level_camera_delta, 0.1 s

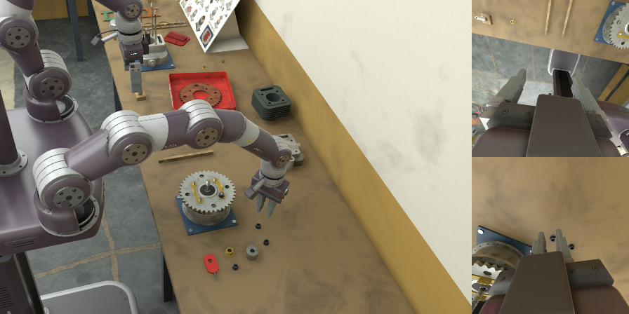R 182 1148 992, 0 100 0, 86 0 -51, 22. L -213 888 1225, 0 100 1, 32 1 -95, 94. Base. Camera 1199, 6 69 72, 100 -9 0

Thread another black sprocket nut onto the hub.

R498502497500500500500 L500500500 B500500500
